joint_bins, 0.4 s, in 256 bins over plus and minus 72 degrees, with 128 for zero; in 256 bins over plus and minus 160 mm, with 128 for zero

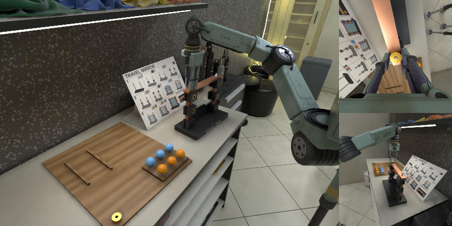R joints 54 120 -78 77 -62 107 141, 743 -82 255, 0 0 -100, -94 35 0, 27. Torso joints 618. Base. Camera 295 705 625, 50 -71 -50, -81 -59 1

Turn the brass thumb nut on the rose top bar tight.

129 134 121 128 135 123 176 26 128 128 128 128
